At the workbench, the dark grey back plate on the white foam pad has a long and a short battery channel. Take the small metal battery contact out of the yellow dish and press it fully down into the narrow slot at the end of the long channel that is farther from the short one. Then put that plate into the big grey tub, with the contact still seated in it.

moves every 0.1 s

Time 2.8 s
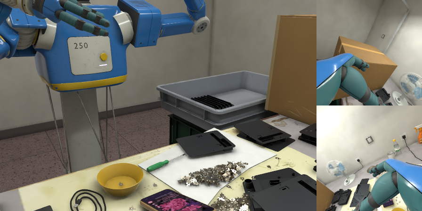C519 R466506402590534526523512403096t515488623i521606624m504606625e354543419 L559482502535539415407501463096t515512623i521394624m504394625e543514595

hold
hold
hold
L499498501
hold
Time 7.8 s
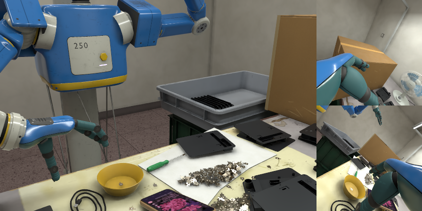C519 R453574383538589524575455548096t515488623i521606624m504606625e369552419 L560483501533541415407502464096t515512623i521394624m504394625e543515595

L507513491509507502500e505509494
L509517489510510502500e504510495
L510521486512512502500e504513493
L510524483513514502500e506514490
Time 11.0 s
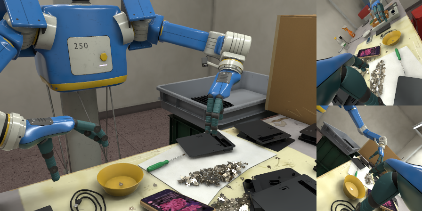C519 R453574383538589524575455548096t515488623i521606624m504606625e368552420 L534572424498600495542505591096t515512623i521394624m504394625e555533528

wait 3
L499497502
L499497503
hold
hold
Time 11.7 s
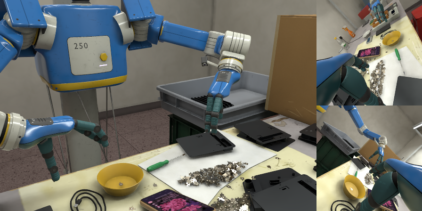C519 R453574383538589524575455548096t515488623i521606624m504606625e368552420 L534571424498600495542505591096t515512623i521394624m504394625e555533529

hold
Rt500510501i500490501m500489500 L493497496499496500500
Rt500512501i500488501m500488500 L486495491497492500500
Rt500514501i500487500m500488500 L478493486495487500500
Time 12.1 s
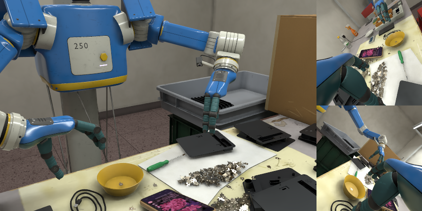C519 R453574383538589524575455548082t515498624i521595625m504596625e368552420 L530570422498600493535508593096t515512623i521394624m504394625e555533528

Rt500512500i500489500m500488500 L473492482493484501500
Rt500512500i500488500m500488500 L469491479492482501500
Rt500512500i500488500m500488500 L467491478492481501500
Rt500511500i500488500m500488500 L466493477492481501500
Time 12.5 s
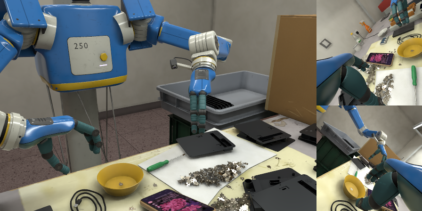C519 R453574383538589524575455548053t515513625i521580625m504581625e368552419 L518567413500598482510518598096t515512623i521394624m504394625e553536523

Rt500510500i500488500m500488500 L466496477492481501500
Rt500509500i500495500m500489500 L467500476492482501500
Rt500508500i500495500m500495500 L466504474492482500500
Rt500503500i500497500m500497500 L466510472492482500500e471522463
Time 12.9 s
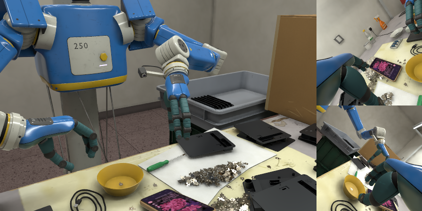C519 R453574383538589524575455548032t515523625i521571625m504570625e368552419 L504568402504596472485528595096t515512623i521394624m504394625e545544510

Rt500500499i500499500 L466515471492483500500
Rt500504499i500496499m500497499 L466517470492484500500
Rt500499500i500499500m500499500 L467519470493484500500
Rt500504500i500497500m500499500 L467520471493484500500
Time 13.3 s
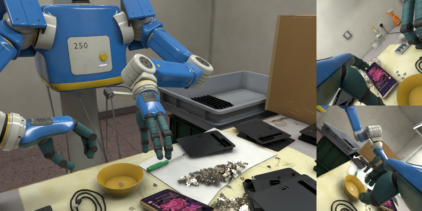C519 R453574383538589524575455548029t515525624i521568625m504568625e368552420 L491576390510593465464537586096t515512623i521394624m504394625e530553496

Rt500507499i500495499m500498499 L470519473493486500500
Rt500501500i500501500m500501500 L477514479494489499500e465507477
Rt500498500 L484509486496492499500
Rt500496501 L493504494
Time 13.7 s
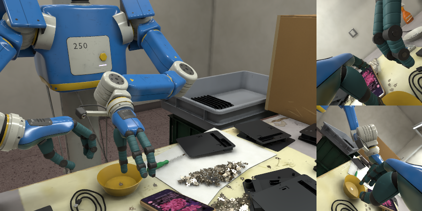C519 R453574382538589524575455548027t515526624i521568625m504569625e368552420 L482582381516590460452542577096t515512623i521394624m504394625e515557487

hold
hold
hold
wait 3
R500497502
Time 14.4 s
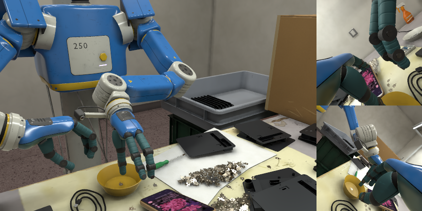C519 R453574383538589524575455548029t515525625i521568625m504569625e368552420 L482582381516590460452543577096t515512623i521394624m504394625e514557486

R500497503 L501499501
hold
hold
hold
L500501503496499498500
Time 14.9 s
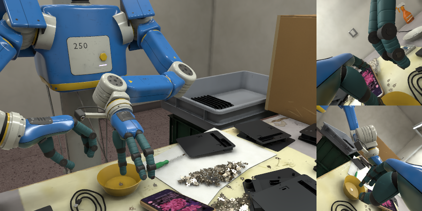C519 R453574383538589524575455548029t515525625i521568625m504569625e368552420 L482582381516590460452543577096t515512623i521394624m504394625e514557486

L499503504493499496500
L498505505491500495500
L498506505491500495500
L498506505491499495500
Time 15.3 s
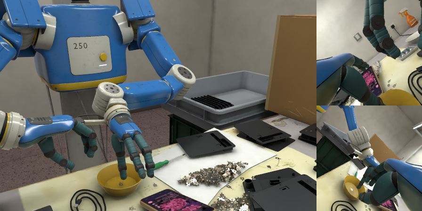C519 R453574383538589524575455548029t515525625i521568625m504569625e368552420 L482584382522584451455554571096t515512623i521394624m504394625e514561489

L498505505492499495500
L499502503
hold
hold
